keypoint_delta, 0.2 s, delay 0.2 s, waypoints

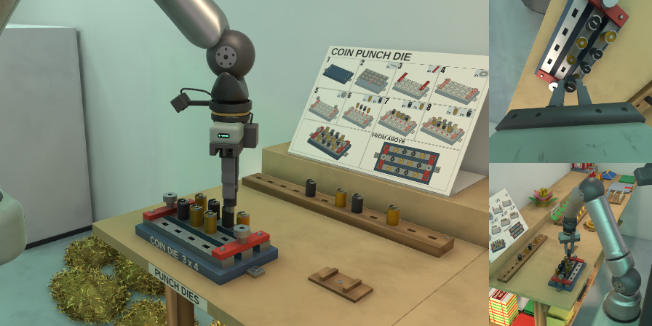R -20 282 768, 0 100 1, 16 -1 99, 22. Base. Camera 405, 0 29 96, 100 -1 0

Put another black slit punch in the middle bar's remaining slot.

R491537483506500520499501477 B500500500
